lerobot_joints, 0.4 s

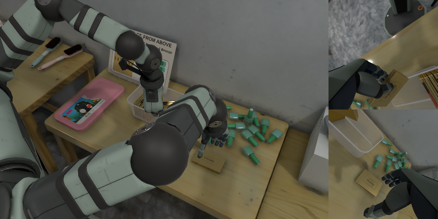R joints 128 27 42 91 42 -19 -43, 554 -177 118, -27 -7 -96, 90 34 -28, 72, tips 13 -3 104, 18 81 106, 3 82 105, -10 82 102. L joints 129 -1 59 85 60 -37 -133, 492 17 164, 45 43 -78, 46 64 62, 7, tips 13 -29 104, 18 -48 106, 4 -48 106, -11 -47 102. Torso joints 618. Base. Camera 180 -550 795, 37 60 -71, 85 -53 -1
{"right_j1.pos": 127.7, "right_j2.pos": 26.6, "right_j3.pos": 41.7, "right_j4.pos": 90.7, "right_j5.pos": 42.0, "right_j6.pos": -19.2, "right_j7.pos": -43.3, "right_grip.pos": 89, "right_thumb_x.pos": 12.7, "right_thumb_y.pos": -3.0, "right_thumb_z.pos": 104.4, "right_index_x.pos": 17.7, "right_index_y.pos": 81.5, "right_index_z.pos": 105.6, "right_middle_x.pos": 3.5, "right_middle_y.pos": 81.8, "right_middle_z.pos": 105.0, "right_ring_x.pos": -10.4, "right_ring_y.pos": 82.2, "right_ring_z.pos": 102.0, "left_j1.pos": 129.0, "left_j2.pos": -0.9, "left_j3.pos": 59.5, "left_j4.pos": 84.6, "left_j5.pos": 59.6, "left_j6.pos": -36.7, "left_j7.pos": -132.6, "left_grip.pos": 8, "left_thumb_x.pos": 13.5, "left_thumb_y.pos": -28.8, "left_thumb_z.pos": 104.1, "left_index_x.pos": 18.1, "left_index_y.pos": -48.4, "left_index_z.pos": 106.0, "left_middle_x.pos": 3.5, "left_middle_y.pos": -47.9, "left_middle_z.pos": 105.6, "left_ring_x.pos": -10.8, "left_ring_y.pos": -47.2, "left_ring_z.pos": 101.8, "t1.pos": 618.0, "forward.pos": 0.0, "left.pos": 0.0, "turn_left.pos": 0.0}

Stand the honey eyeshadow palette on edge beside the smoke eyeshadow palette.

{"right_j1.pos": 124.2, "right_j2.pos": 31.7, "right_j3.pos": 40.8, "right_j4.pos": 93.7, "right_j5.pos": 31.2, "right_j6.pos": -7.9, "right_j7.pos": -50.2, "right_grip.pos": 90, "right_thumb_x.pos": 12.6, "right_thumb_y.pos": -2.9, "right_thumb_z.pos": 104.4, "right_index_x.pos": 17.7, "right_index_y.pos": 81.6, "right_index_z.pos": 105.5, "right_middle_x.pos": 3.5, "right_middle_y.pos": 81.7, "right_middle_z.pos": 105.8, "right_ring_x.pos": -10.3, "right_ring_y.pos": 82.3, "right_ring_z.pos": 101.9, "left_j1.pos": 126.1, "left_j2.pos": 0.7, "left_j3.pos": 58.3, "left_j4.pos": 77.9, "left_j5.pos": 61.1, "left_j6.pos": -38.7, "left_j7.pos": -124.0, "left_grip.pos": 0, "left_thumb_x.pos": 15.7, "left_thumb_y.pos": -46.2, "left_thumb_z.pos": 97.3, "left_index_x.pos": 17.0, "left_index_y.pos": -35.9, "left_index_z.pos": 100.8, "left_middle_x.pos": 3.8, "left_middle_y.pos": -42.8, "left_middle_z.pos": 103.3, "left_ring_x.pos": -10.5, "left_ring_y.pos": -45.5, "left_ring_z.pos": 101.2, "t1.pos": 618.0, "forward.pos": 0.0, "left.pos": 0.1, "turn_left.pos": 0.0}
